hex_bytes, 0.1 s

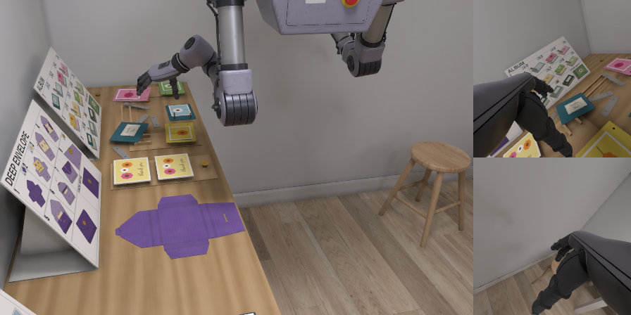R 476 512 1814, -1 98 18, 69 -13 71, 91, tips 15 -12 123, 26 105 124, 5 83 122, -15 89 122, -38 95 107. L -241 554 1368, -17 96 21, 98 19 -7, 96, tips 15 12 123, 26 -105 124, 5 -106 125, -16 -106 122, -40 -102 103. Base. Camera 752, 1 50 86, 100 -3 0

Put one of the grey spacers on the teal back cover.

8008008008008008004218008008008007F38008007DE7977F87E870582075D6C1800800800800800800000800800800800800800800800800800800800800800800800800800
